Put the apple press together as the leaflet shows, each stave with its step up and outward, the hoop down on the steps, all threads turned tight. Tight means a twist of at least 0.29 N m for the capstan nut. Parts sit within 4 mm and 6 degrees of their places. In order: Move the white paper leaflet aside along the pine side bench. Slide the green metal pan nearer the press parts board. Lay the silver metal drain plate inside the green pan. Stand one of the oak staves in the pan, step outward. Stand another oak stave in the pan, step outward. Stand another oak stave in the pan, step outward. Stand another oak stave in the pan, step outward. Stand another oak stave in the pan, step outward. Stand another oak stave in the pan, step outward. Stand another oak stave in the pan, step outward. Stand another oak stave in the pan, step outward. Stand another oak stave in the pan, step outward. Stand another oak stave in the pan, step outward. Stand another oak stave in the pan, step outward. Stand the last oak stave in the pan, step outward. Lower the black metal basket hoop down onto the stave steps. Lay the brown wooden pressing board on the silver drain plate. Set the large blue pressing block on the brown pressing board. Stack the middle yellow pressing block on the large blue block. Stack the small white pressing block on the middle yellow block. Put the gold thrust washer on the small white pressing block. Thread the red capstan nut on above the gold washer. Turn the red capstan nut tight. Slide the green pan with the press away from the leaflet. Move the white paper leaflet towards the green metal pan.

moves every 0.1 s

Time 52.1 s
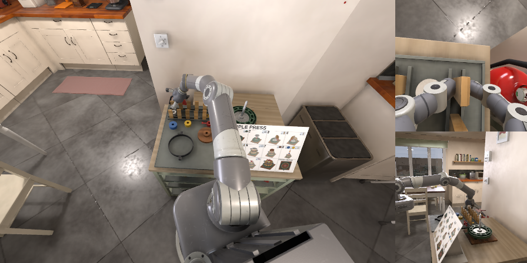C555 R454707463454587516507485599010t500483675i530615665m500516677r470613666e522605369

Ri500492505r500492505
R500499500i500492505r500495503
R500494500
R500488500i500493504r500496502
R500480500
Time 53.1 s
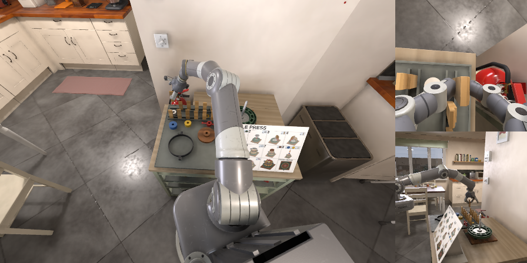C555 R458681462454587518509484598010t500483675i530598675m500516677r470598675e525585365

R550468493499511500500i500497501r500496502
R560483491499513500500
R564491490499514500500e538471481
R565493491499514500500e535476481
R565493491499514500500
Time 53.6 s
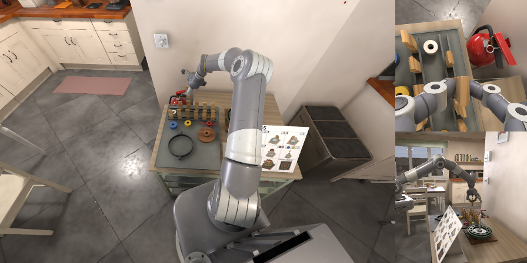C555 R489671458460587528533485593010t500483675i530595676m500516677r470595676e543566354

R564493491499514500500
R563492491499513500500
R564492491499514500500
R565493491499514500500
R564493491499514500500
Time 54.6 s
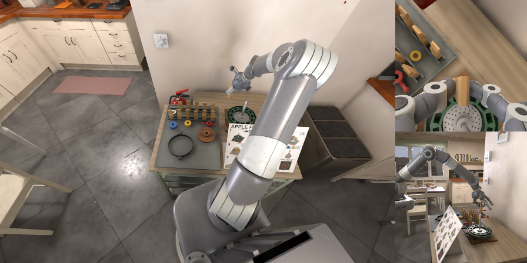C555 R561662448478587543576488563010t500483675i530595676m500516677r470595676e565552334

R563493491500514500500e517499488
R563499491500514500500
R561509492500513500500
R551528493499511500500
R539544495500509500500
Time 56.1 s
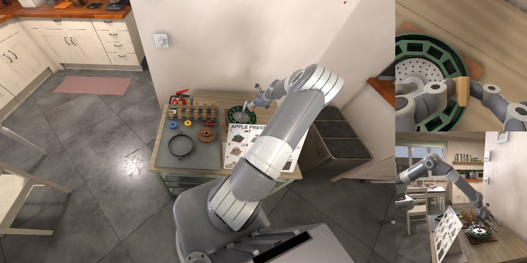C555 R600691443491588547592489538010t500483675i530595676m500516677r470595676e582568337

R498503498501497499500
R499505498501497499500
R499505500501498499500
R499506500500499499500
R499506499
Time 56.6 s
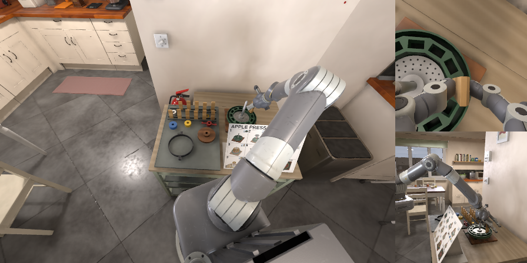C555 R599693443491587548590487542010t500483675i530595676m500516677r470595676e584570337

R500505499
R500505500
R500505500
R500505500
R500505500
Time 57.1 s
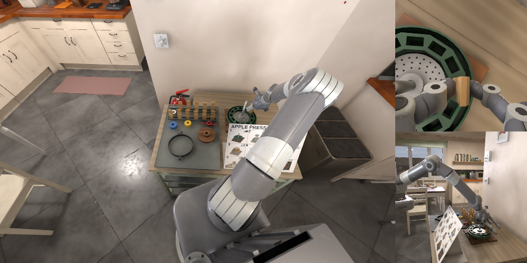C555 R599696442491587548590487542010t500483675i530595676m500516677r470595676e584571337

R500506500
R500505500
R500504500
R500502500
hold
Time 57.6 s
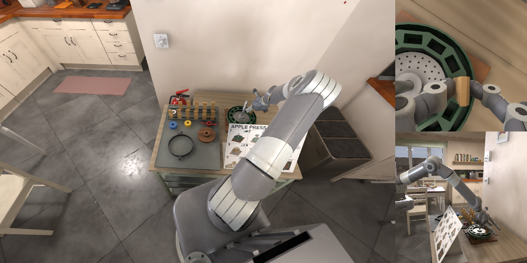C555 R599699442491587548590487542010t500483675i530595676m500516677r470595676e585573338

hold
Rt500513495m500479491
Rt500504499m500493498
Rt500499500m500501500
Rt500498500m500502500
Rt500497500m500503500
Rt500497500
hold
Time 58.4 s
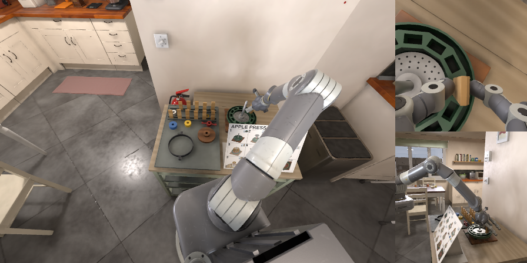C555 R599699443491587548590487542017t500479676i530595676m500519678r470595676e585573338

Rt500498500i500510495m500502500r500510495
Rt500498500i500517491m500502500r500517491
Ri500517490m500502500r500520488
R500499500i500516489r500516489
R500491500t500499500i500514489r500513490
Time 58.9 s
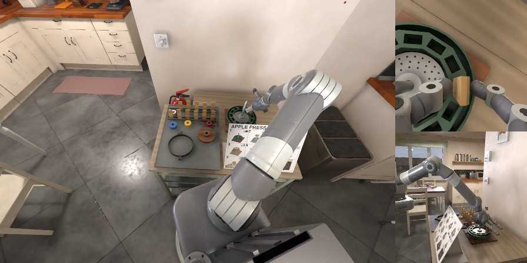C555 R599698442491587548590487542021t500477676i530615665m500521678r470616664e585573338

R500480500i500511491r500510492
R500463500
R499449500i500504497r500504497
R493440500500498501500i500502499
R484440502499496501500
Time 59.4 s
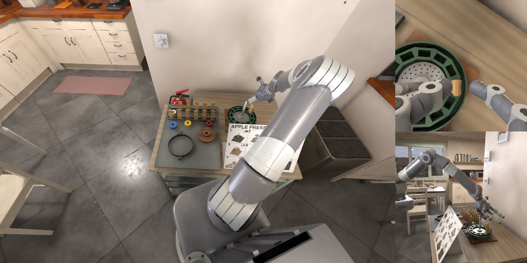C555 R598673443490587548589487543022t500476676i530625656m500522678r470625657e579560332

R465456506499491500500e484479492
R446474509499487500500
R437486510499485501500
R434489511499484501500t500499500m500501500
R433491510499484501500
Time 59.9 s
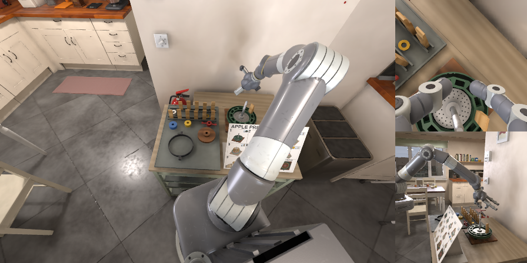C555 R567661447478588543576488564023t500476676i530625657m500522678r470625657e570552332

R434494510499484501500
R434498511499484501500
R435503511499484501500
R435508510499484501500
R436513510499485501500
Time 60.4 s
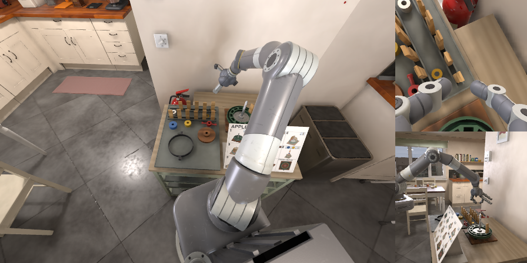C555 R530662453465588532553490584024t500475676i530625657m500523678r470625657e560556341

R437518510500485501500
R438523510500485501500
R440527510499486501500e482531527
R441529510499486501500t500499500m500501500e479535527
R442531509500486500500e474537526
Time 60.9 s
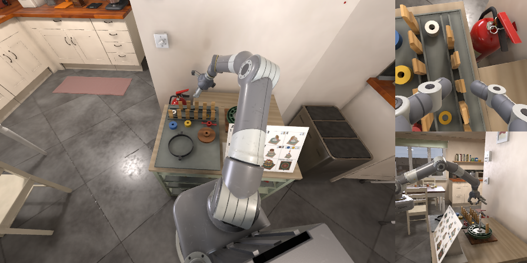C555 R496676458457588519527493596024t500475676i530625657m500523678r470625657e549572356

R442531509500487500500
R445528508500488501500
R451525508500489501500
R466518506500492500500
R479512503500495500500
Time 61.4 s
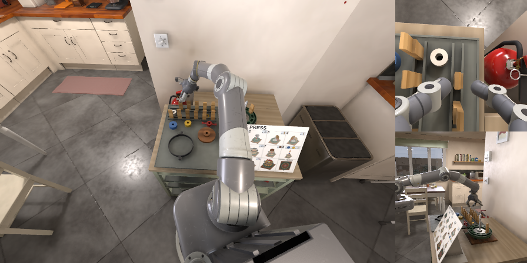C555 R472690462454588509507494600025t500475676i530625657m500523678r470625657e532593367

R491505501
R498501500
hold
hold
R500507500
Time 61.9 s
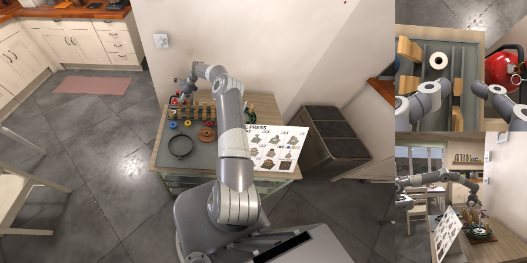C555 R470691462453588509506494600025t500475676i530625657m500523678r470625657e530595368

R500517500m500499500
R500528500501500500500t500503499i500499501m500494498r500499501
R501534500t500501500i500500499m500499500r500500499
R500529500t500504499i500499501m500494498r500499501
R500520500t500500501i500501499m500502501r500501499
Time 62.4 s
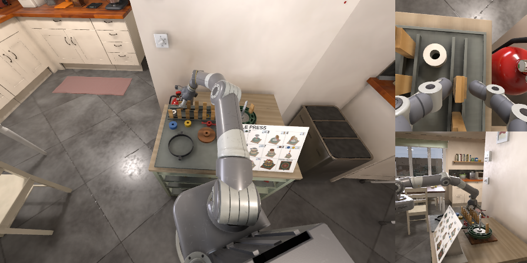C555 R470705462453588509506493600019t500477675i530622660m500519677r470622659e529604369

R500510500i500504497
Ri500503497
Rt500499500i500501499r500502498
Rt500505500m500496500
Rt500506500
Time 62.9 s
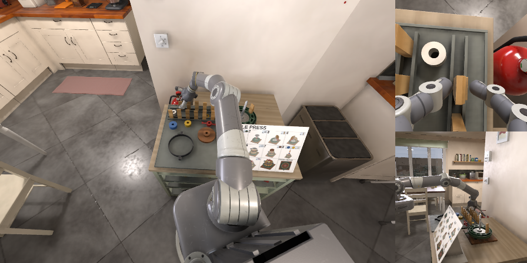C555 R470707462453588509506493600020t500477676i530625657m500520678r470623659e529606370

Rm500495500
Rt500506500m500495500r500502498
Rt500503500m500495500
Rt500507497i500498502m500490496r500501499
Rt500513494i500494505m500480491r500498502
Rt500519491i500493506m500472486r500494505
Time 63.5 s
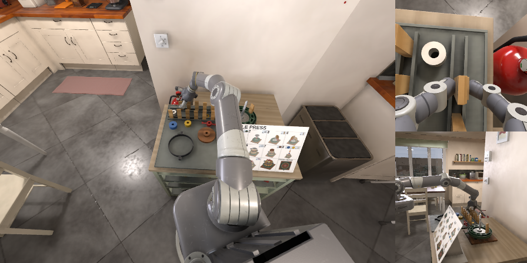C555 R470707462453588509506493600011t500482676i530623659m500516678r470621660e529606370

Ri500492506r500491507
Rt500519492i500492506m500472487r500491507
Ri500492506m500472486r500494505
Ri500492505r500497502
Ri500492505r500498501
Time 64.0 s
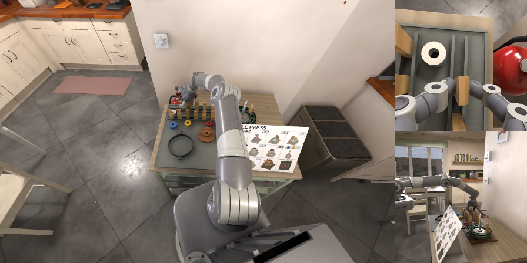C555 R470707462453588509506493600009t500483675i530611668m500516678r470609669e529606370

R500499500i500492505r500497502
R500494500i500492505r500497502
R500488500i500492504r500496502
R500480500
R501471500
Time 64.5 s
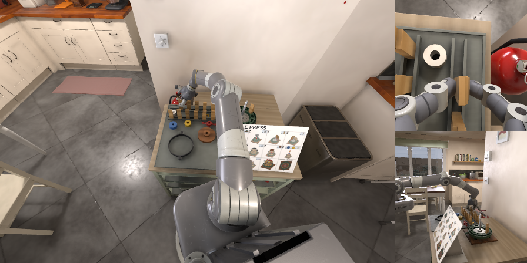C555 R470702462453588509506493600009t500483675i530599675m500516678r470604672e530602369

R501457499i500496502r500496502
R504446499
R519445498500502500500r500495502
R536453497499504500500
R552470496499506500500r500497501e534472486
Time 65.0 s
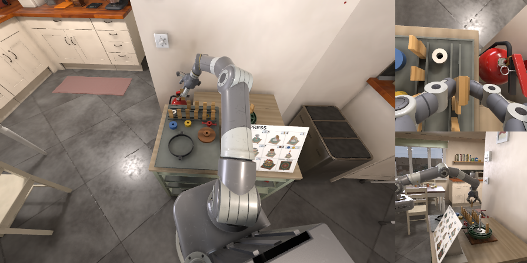C555 R478676461454588511510492599009t500483675i530595676m500516678r470599675e536583364

R561486494499508500500r500496502
R565494493499508501500
R566495493500508500500
R566496494500508500500
R565495494499509500500
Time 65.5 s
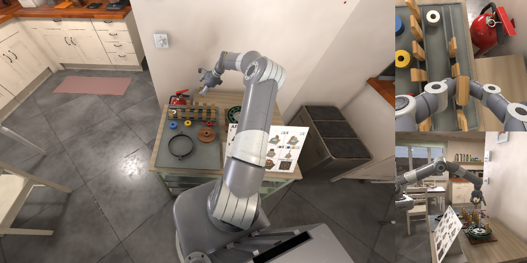C555 R513671458456588518525492596009t500483675i530595677m500516678r470595676e556573355

R565496494499509500500
R565495494500508500500
R565495493500508500500
R565495494499509500500
R565495494499509500500
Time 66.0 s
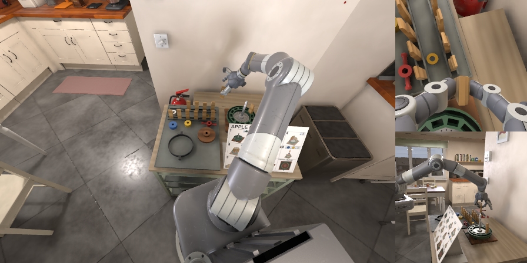C555 R549668455459588525541493591009t500483675i530595677m500516678r470595677e570570347

R564495494500508500500e524504487
R565496494500508499500e524507488
R564499494500508499500e521509491
R559512495500508500500
R551528495500507500500
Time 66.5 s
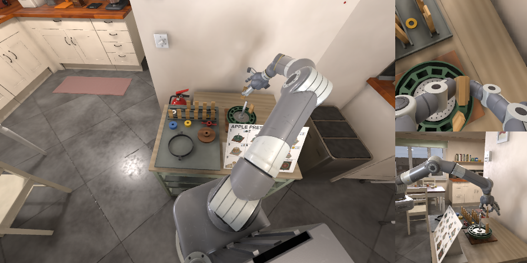C555 R584669452464588531555493583009t500483675i530595677m500516678r470595677e582575342

R534543497500505500500
R516549499
R504540500
R500524500
R499510499
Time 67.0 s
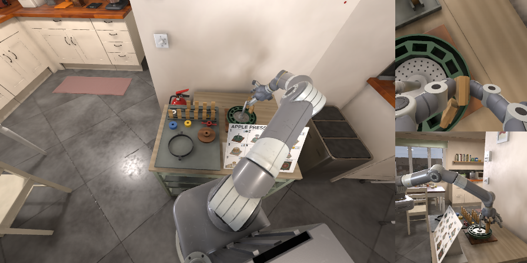C555 R594689451465588532558494581009t500483675i530595677m500516678r470595677e587588344

hold
hold
R500500500
hold
R499502499501500499500
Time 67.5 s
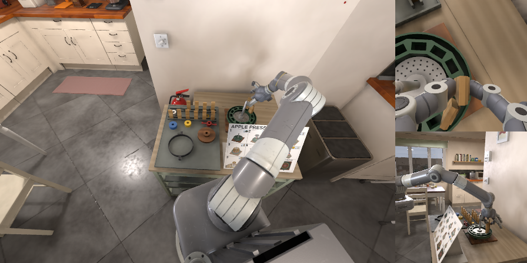C555 R594690451465588533558493581009t500483675i530595677m500516678r470595677e587588344

R499504499
R499504499501499499500
R499505499501499499500
R499505499
R500505499
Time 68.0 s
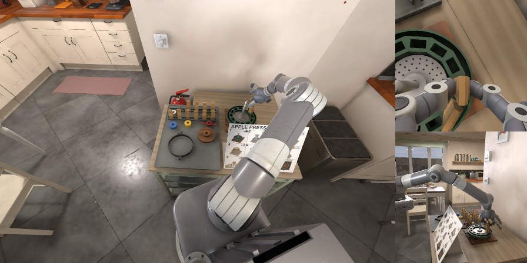C555 R594693450466588534557491581009t500483675i530595677m500516678r470595677e588588343

R500505500
R500506500
R500505500
R500505500
R500505500
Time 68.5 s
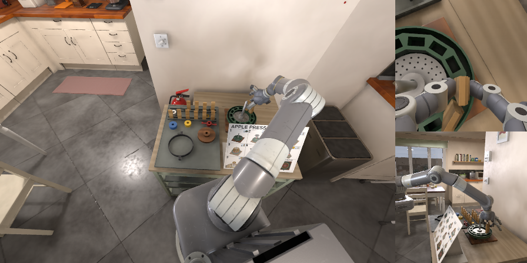C555 R594696450466588534557491581009t500483675i530595677m500516678r470595677e588590344

R500505500
R500505500
R500505500
hold
hold
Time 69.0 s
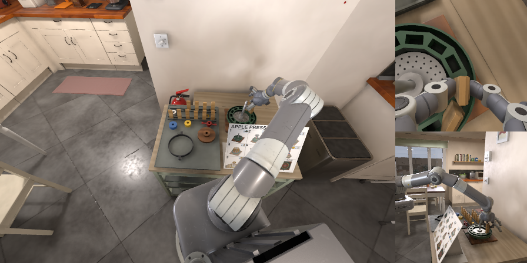C555 R594698450466588534557491581009t500483675i530595677m500516678r470595677e588591344

hold
Rt500513495m500478490
Rt500505498m500492497
Rt500499500m500501500
Rt500498500m500502500
Rt500497500m500503500
Rt500496500m500503500
Rm500503500
Rt500497500i500507497r500507497
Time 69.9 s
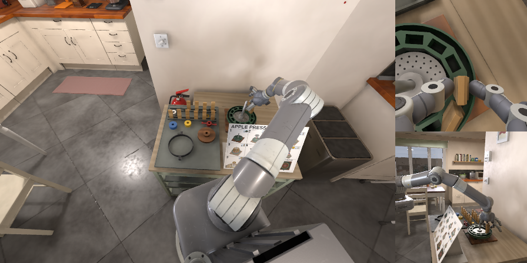C555 R594698450466588534557491581019t500478676i530595677m500521678r470595677e588591344

Rt500498500i500517491r500517491
Rt500498500i500522486r500519489
R499498500i500519487r500516490
R499491500i500512491r500512491
R500481500i500509493r500510492
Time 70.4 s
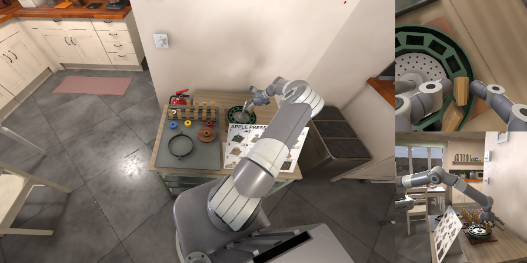C555 R593697450466588534558491581022t500476676i530619662m500522678r470617664e588590344

R500464500i500506495
R500449500
R496439499500499500500r500505496
R490438498499498499500r500504496e489466489
R473446496497495496500r500503497
